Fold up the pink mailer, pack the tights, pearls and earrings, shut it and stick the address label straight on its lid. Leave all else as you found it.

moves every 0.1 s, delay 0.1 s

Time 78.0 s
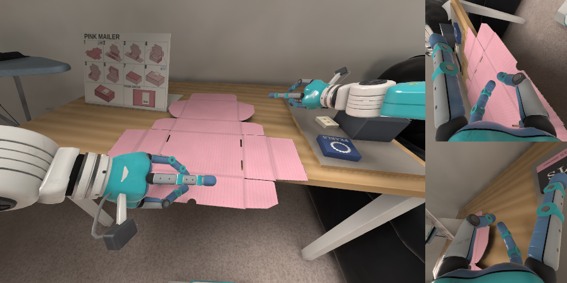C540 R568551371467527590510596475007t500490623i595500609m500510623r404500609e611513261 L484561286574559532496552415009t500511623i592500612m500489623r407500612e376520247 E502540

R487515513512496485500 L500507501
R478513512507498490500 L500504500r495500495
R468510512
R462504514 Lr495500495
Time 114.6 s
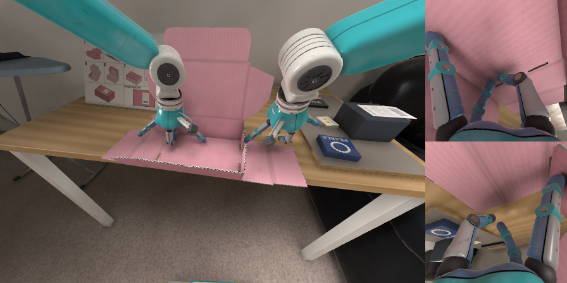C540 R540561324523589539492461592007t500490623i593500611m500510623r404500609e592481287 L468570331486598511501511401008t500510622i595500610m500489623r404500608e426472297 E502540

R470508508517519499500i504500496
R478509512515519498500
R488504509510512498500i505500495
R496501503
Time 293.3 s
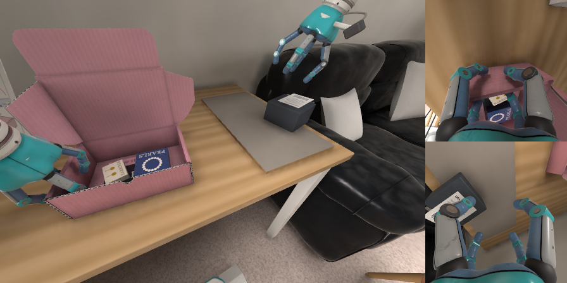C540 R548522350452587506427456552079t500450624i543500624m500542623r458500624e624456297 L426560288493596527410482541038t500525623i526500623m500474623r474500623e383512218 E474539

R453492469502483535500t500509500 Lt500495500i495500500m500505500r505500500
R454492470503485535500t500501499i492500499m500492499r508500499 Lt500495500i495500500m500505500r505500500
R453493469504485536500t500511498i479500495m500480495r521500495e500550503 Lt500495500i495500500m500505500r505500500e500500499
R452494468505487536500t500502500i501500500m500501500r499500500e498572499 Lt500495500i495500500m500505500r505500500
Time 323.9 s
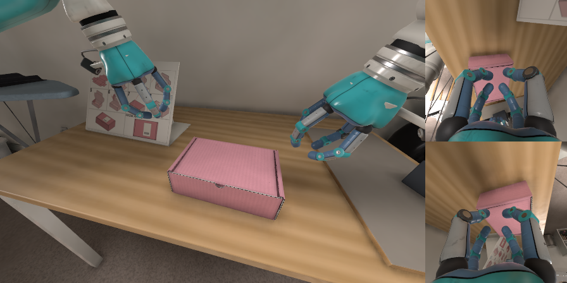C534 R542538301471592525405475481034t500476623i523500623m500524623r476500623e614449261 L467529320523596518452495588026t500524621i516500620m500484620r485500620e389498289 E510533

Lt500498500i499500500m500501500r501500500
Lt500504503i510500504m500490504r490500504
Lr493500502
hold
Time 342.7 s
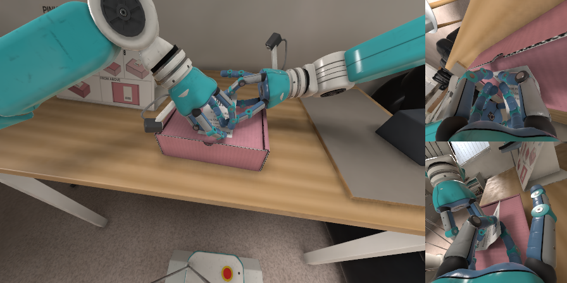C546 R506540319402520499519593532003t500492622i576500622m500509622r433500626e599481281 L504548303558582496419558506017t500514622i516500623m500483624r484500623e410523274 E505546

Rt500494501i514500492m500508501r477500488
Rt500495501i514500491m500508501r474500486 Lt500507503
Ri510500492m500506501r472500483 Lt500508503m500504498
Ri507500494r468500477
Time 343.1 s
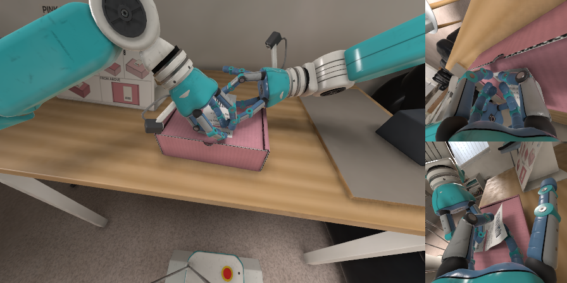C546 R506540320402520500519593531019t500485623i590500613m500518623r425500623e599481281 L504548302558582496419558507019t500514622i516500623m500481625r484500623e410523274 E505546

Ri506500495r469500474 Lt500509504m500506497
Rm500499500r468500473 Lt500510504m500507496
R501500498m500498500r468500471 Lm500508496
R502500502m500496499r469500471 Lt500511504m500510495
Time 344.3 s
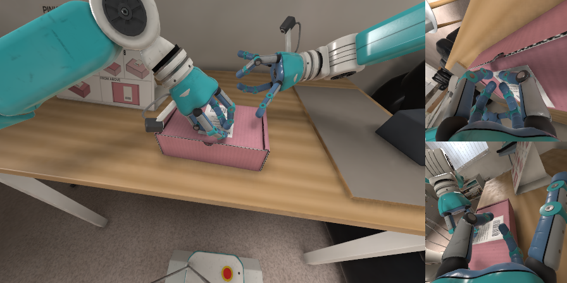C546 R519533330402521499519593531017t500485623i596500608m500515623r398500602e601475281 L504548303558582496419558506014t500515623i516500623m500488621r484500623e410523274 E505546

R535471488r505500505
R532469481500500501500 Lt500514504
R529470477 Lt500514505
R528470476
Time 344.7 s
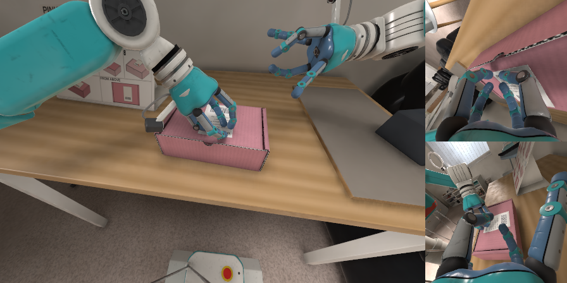C546 R534520323402520500519593531017t500485623i596500608m500515623r405500610e615464273 L504548303558582496419558506019t500516623i516500623m500484623r484500623e410523274 E505546

R528470476e526472475 Lt500514505
R527471477e523473475 Le500502498
R515481486 Lt500514504
R505494495 Lt500514504
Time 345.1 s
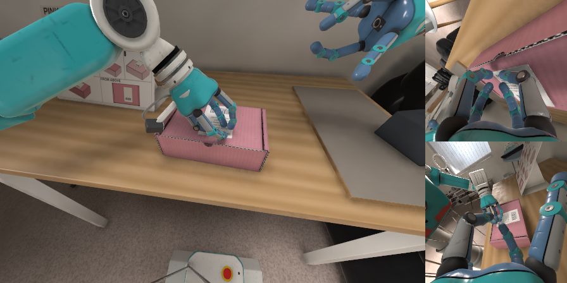C546 R544510314402521499519593531017t500485623i596500608m500515623r406500610e625454264 L504548303558582497419558506019t500516623i516500623m500484623r484500623e410523274 E505546

R500498500
hold
L498501501
L498492501
L498484501500500501500t500518503i505500500m500495500r496500500
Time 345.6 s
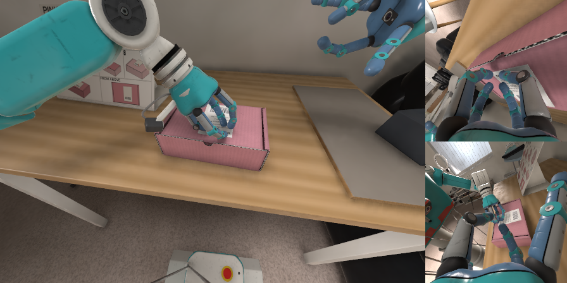C546 R544509314402520499519593531017t500485623i596500608m500515623r406500610e625453263 L504547303558582496419558506020t500517623i516500623m500484623r484500623e410522275 E505546

L498486502502502502500t500523500i513500500m500487500r487500500
L498492503504506505500t500514497i518500500m500482500r482500500
L498496503509514510500t500502497i514500500
L498497503513521515500t500495498
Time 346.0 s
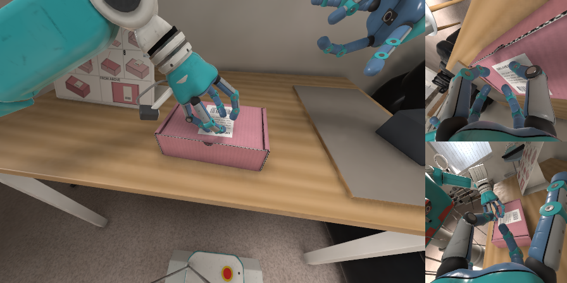C546 R544509314402520499519593531017t500485623i596500608m500515623r406500610e625453263 L503543304553585496416552514057t500541624i529500623m500471623r471500623e412517280 E505546

L499497503513526518500
L499497503512527519500
L499497504510527519500
L499498504508528519500
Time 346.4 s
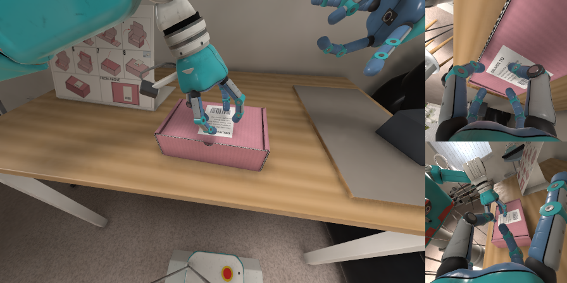C546 R544510314402520499519593531017t500485623i596500608m500515623r406500610e625453263 L502543306527596498419524554057t500535623i534500623m500465623r465500623e420505290 E505546

L499498503505529518500
L499499503504527517500
L499507501502517511500
L500516499
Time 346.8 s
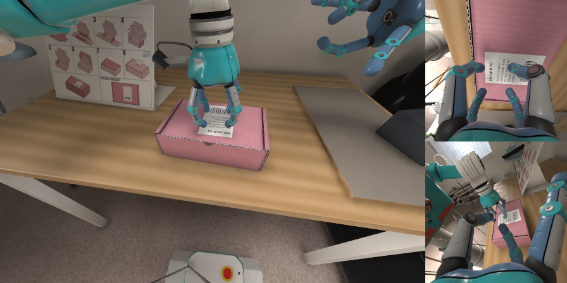C546 R544510314402520499519593531017t500485623i596500608m500515623r406500610e625453263 L501543307502600500444501583057t500535623i534500623m500465623r465500623e429497295 E505546

L500518499
L500513500
L500507499501500500500
L499502499
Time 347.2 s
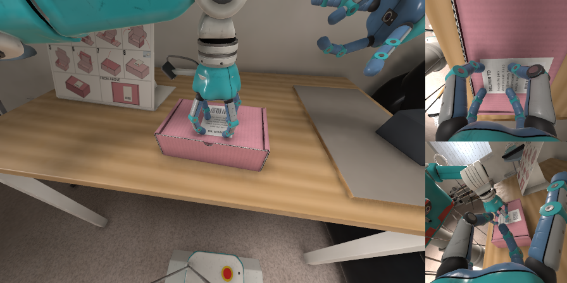C546 R544510314402520499519593531017t500485623i596500608m500515623r406500610e625453263 L501549308500600500445500584057t500535623i534500623m500465623r466500622e430499294 E505546

L499496499
L500490500r500500501
L502491506r500500501
L502498510
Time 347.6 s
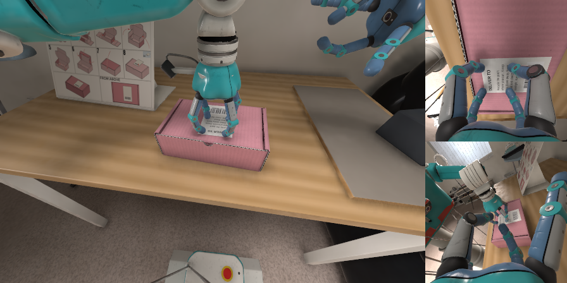C546 R544510314402520499519593531017t500485623i596500608m500515623r406500610e625453263 L501547308500600500446500584057t500535623i534500623m500465623r465500623e430498295 E505546

L502505508
L501509503
L500506500
Lr499500500
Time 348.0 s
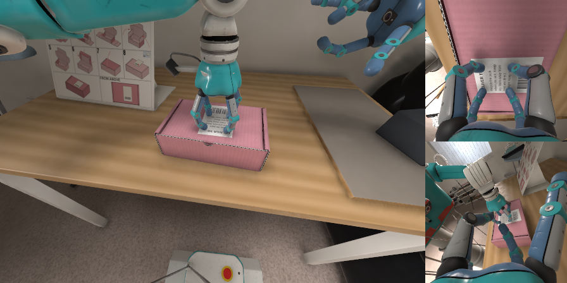C546 R544510314402520499519593531017t500485623i596500608m500515623r406500610e625453263 L502549311501600501446500584057t500535623i534500623m500465623r466500623e431498295 E505546

L499497498
L499491499
L501491506
L502498511
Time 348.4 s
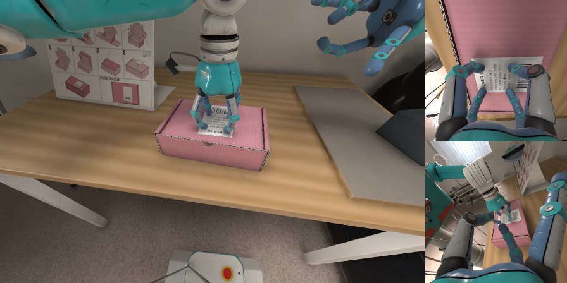C546 R544510314402520499519593531017t500485623i596500608m500515623r406500610e625453263 L501547311500600500446500584057t500535623i534500623m500465623r465500623e431497295 E505546

L502506508
L501509502
L500506499
L499503498
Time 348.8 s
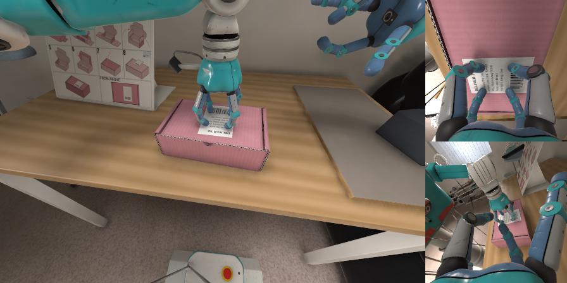C546 R544510314402520499519593531017t500485623i596500608m500515623r406500610e625454263 L502549315500600501446499584057t500535623i534500623m500465623r466500622e432497295 E505546

L499497499r499500501
L499491500
L501492505
L502498510
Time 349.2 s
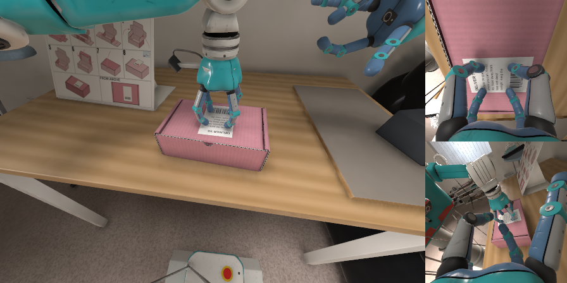C546 R544510314402520499519593531017t500485623i596500608m500515623r406500610e625453263 L502547315500600501446500584057t500535623i534500623m500465623r465500623e433496295 E505546

L502505508
L501508503
L500506499
L499503498
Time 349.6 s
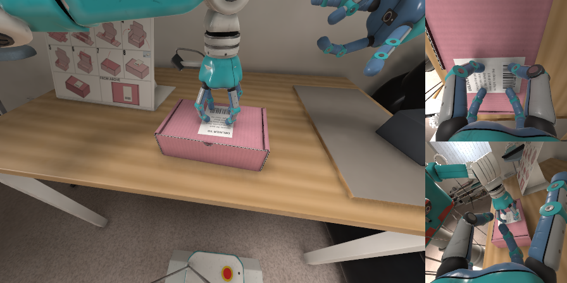C546 R544510314402520499519593531017t500485623i596500608m500515623r406500610e625454263 L503549318501600501445500584057t500535623i534500623m500465623r466500623e434496296 E505546

L499497498
L499492500t500500501
L501492506
L502498510
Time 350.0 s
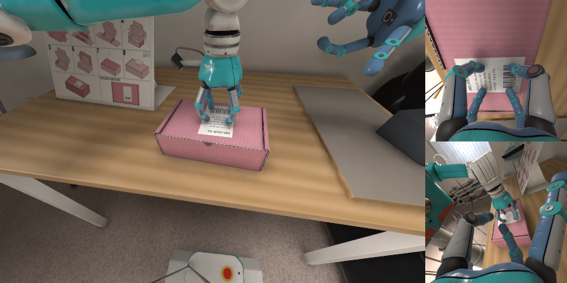C546 R544510314402520499519593531017t500485623i596500608m500515623r406500610e625453263 L503548318500600501445500584057t500535623i534500623m500465623r465500623e434495296 E505546

L502505507
L501509503
L500506500
hold
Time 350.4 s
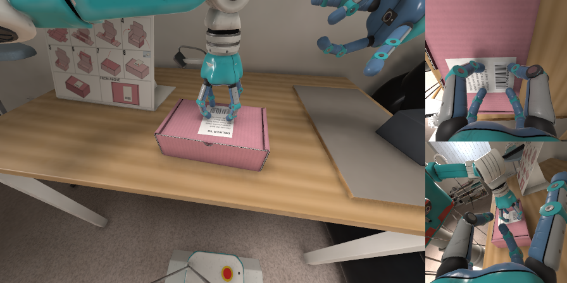C546 R544509314402520499519593531017t500485623i596500608m500515623r406500610e625454263 L504549321500600501446499584056t500535623i534500623m500465623r465500623e436495296 E505546

L499505499
hold
hold
L499498499
L498489499
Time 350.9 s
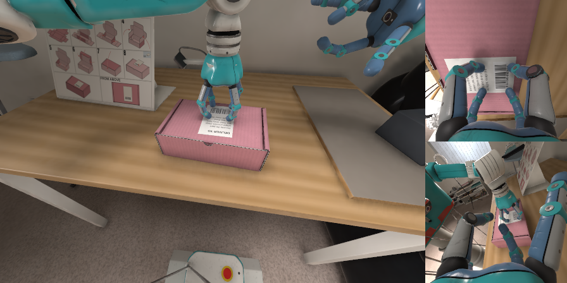C546 R544510314402520499519593531017t500485623i596500608m500515623r406500610e625454263 L504549321500600502445499584056t500535623i534500623m500465623r465500623e436495296 E505546

L491472500
L481460500
L469463501500498497500
L458472501499497494500
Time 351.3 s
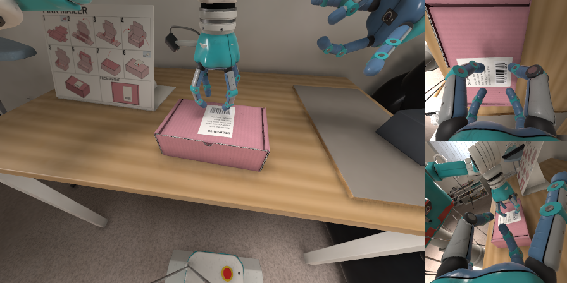C546 R544509314402520499519593531017t500485623i596500608m500515623r406500610e625453263 L498537322501600501445500584057t500535624i534500623m500465623r465500623e427490298 E505546

L452479501499496491500
L451481500499494488500
L451482500498493487500
L450483500498494487500
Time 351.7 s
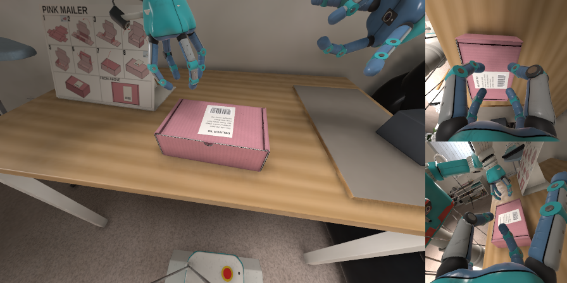C546 R544510314402520499519593531017t500485623i596500608m500515623r406500610e625453263 L478528322516599500440510579057t500535624i534500623m500465623r465500623e402491293 E505546

L451483501498494487500
L454483501498494488500
L472489500498497493500
L491496499499499498500
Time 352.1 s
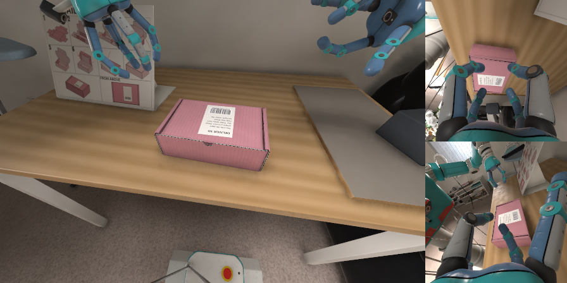C546 R544509314402520499519593531017t500485623i596500608m500515623r406500610e625454263 L458522323533594500436523573057t500535624i534500623m500465623r465500623e384491283 E505546

hold
L501499499500500500500
R500498498t500495500m500504500 L499498498t500504499i504500500m500496500r497500500
R503499491t500487500m500513500 L497497492t500512499i513500500m500488500r488500500
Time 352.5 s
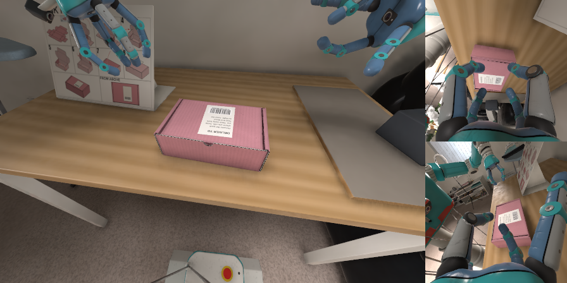C546 R544510314402520499519593531017t500485623i596500608m500515623r406500610e625453263 L458521323534594499436524573057t500535624i534500623m500465623r465500623e383491282 E505546

R506499484t500480500m500520500 L495496485t500520500i521500500m500480501r480500500
R507499480t500476500m500526500 L493495480t500517500i518500500m500482500r482500500
R506499480t500475500m500526500 L493495480
R506499481t500483500 L493495481
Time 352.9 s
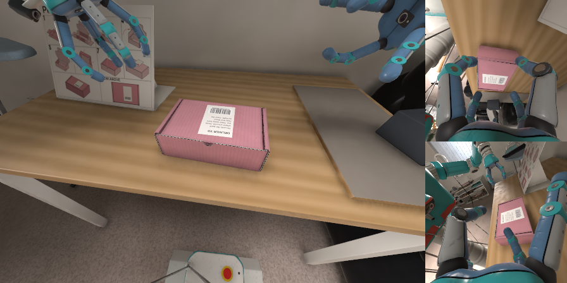C546 R546510308402520499519593531063t500461623i596500608m500537624r406500610e629453258 L456520317534594499436524573095t500554623i553500623m500447623r447500624e379490279 E505546

R507499481e507495489 L493495481i502500500m500498500
R507499480 L494495481
R506499480 L494495480
R507499481 L493495481
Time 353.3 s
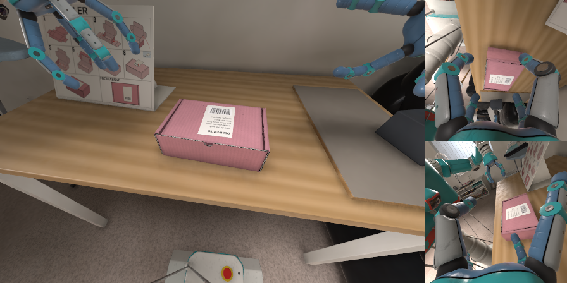C546 R549510300402521499519593531089t500448623i596500608m500551623r406500610e633451252 L453519309534594499436524573100t500556623i556500623m500443623r444500623e374489275 E505546

R507499481m500501500 L493495481
R506499481 L493495481
R506499482 L494495482
R504499488 L496497489
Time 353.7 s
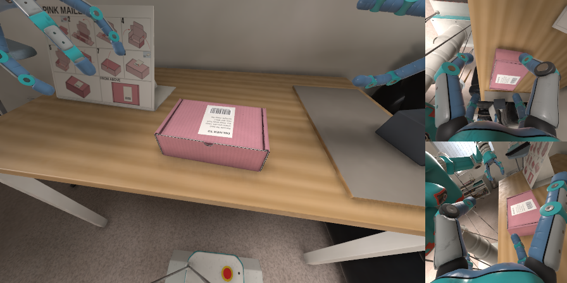C546 R552510292402521499519593531090t500448623i596500608m500551623r406500610e636450246 L450517301534594499436524573100t500556623i556500623m500443623r444500623e369488270 E505546

hold
hold
hold
hold
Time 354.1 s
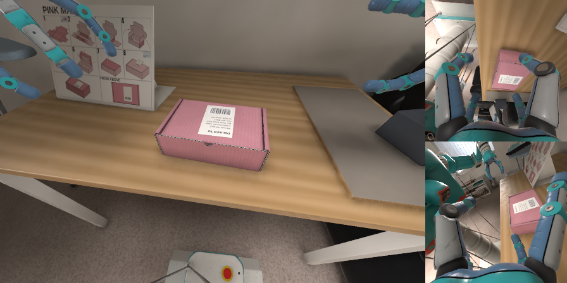C546 R553510290402521499519593531090t500448623i596500608m500552623r406500610e637450245 L449517299534594499436524573100t500556623i556500623m500443623r444500623e369487269 E505546

hold
hold
hold
hold
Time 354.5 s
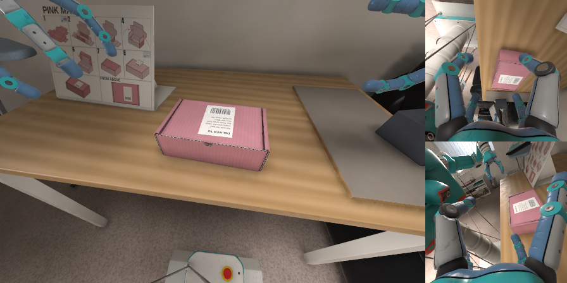C546 R553510290402521499519593531090t500448623i596500608m500552623r406500610e636450245 L449517299534594499436524573100t500556623i556500623m500443623r444500623e369487270 E505546

hold
hold
hold
hold
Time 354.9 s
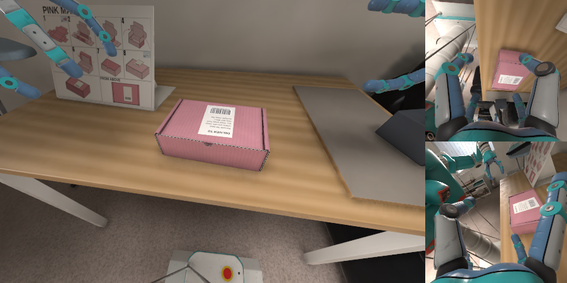C546 R553510290402521499519593531090t500448623i596500608m500552623r406500610e636450245 L449517299534594499436524573100t500556623i556500623m500443623r444500623e369487270 E505546

done
